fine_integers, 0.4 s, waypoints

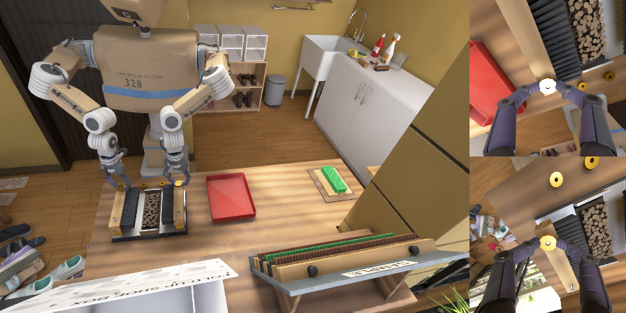R 432 -105 917, 0 0 -100, 39 92 0, 22, tips 0 -19 146, 0 20 146. L 418 119 918, 0 0 -100, -28 -96 0, 22, tips 0 20 145, 0 -19 146. Base. Camera 1091 217 1689, -72 13 -68, 11 99 8
43177,-10524,91746,-6255,-30744,2,2213,0,-1922,14589,0,1951,14638,41823,11893,91758,31089,-4508,34,2240,0,2002,14549,0,-1898,14604,0,0,0

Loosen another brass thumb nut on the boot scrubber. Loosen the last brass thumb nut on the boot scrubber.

43139,-10462,91805,8880,-30120,-75,741,0,-532,14036,0,39,13932,41839,11849,91812,29588,10572,-33,748,0,799,14105,0,-109,13870,0,0,-1
